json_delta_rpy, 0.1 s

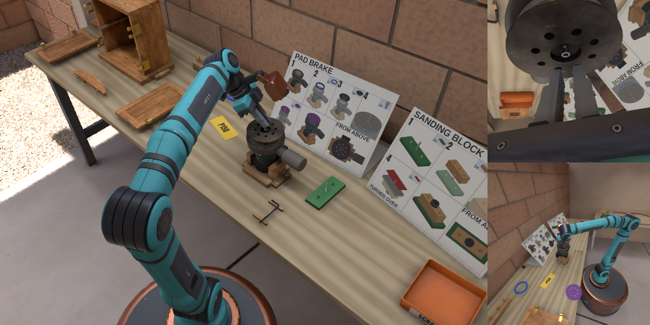R 502 33 227, 20 -52 -83, 93 36 0, 12. Base. Camera -327 -559 1084, 54 45 -71, 60 -80 -5

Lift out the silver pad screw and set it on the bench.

{"arm": {"position": {"x": -0.2, "y": -0.2, "z": -0.4}}}
